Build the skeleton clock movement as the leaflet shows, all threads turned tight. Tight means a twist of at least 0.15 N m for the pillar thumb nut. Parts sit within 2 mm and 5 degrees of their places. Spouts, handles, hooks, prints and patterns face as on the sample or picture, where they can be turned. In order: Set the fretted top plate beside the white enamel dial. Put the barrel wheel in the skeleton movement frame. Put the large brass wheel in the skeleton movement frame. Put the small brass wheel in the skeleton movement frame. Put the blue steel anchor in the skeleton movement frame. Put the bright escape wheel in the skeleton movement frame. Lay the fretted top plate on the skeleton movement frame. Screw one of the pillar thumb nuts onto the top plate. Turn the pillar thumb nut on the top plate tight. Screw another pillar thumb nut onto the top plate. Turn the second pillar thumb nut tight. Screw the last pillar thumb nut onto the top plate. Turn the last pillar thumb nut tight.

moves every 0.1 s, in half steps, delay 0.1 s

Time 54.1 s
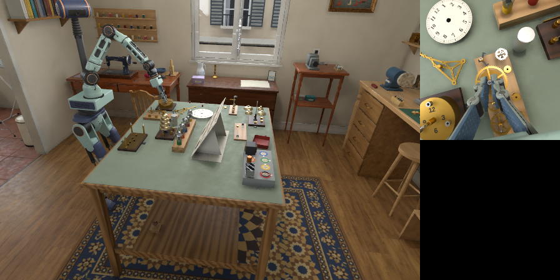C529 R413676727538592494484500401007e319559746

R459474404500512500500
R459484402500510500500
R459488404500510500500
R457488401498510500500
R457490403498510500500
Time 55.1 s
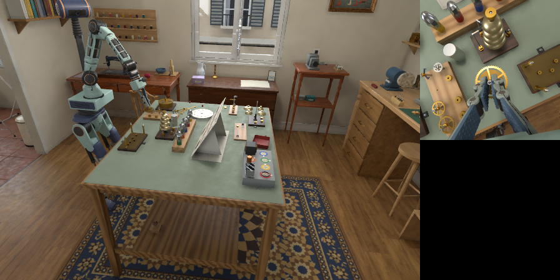C529 R390668675537592488466501406007e307549724

R457502403500510500500
R457504405500510500500
R457506403498510500500
R462524412498510500500
R469554429500508500500
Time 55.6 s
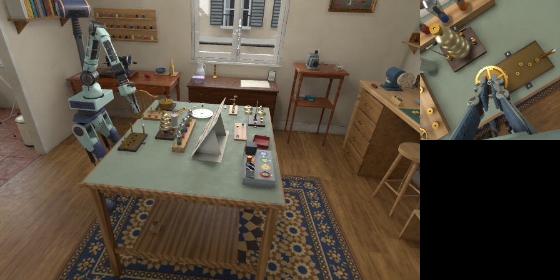C529 R378669648535592484458500409007e309550714

R480578454
R489588479498502502500
R497576496e540528465
R499552504e525520475
R498528502e512510482
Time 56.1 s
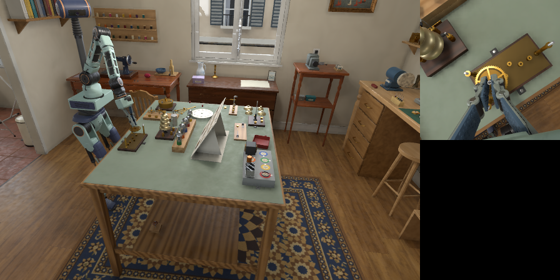C529 R374689639534592483455500411007e321557701

R500508500e503504494
Re502502498
hold
hold
R500500502
R503502504500500498500
